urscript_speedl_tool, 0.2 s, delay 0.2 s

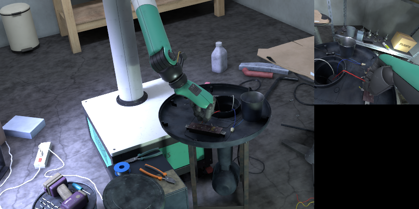R 75 808 1250, 2 97 25, 80 14 -59, 0, tips 22 50 153, 25 68 155, 9 55 80. Camera 1303, -5 51 86, 99 11 0

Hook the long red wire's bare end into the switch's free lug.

speedl(in_tool([0.003, -0.002, -0.008, 0.00, 0.00, 0.00]), a=5)
rq_move(255)
set_thumb([0.000, 0.000, 0.000])
set_index([0.000, 0.000, 0.000])
set_middle([0.000, 0.000, 0.000])
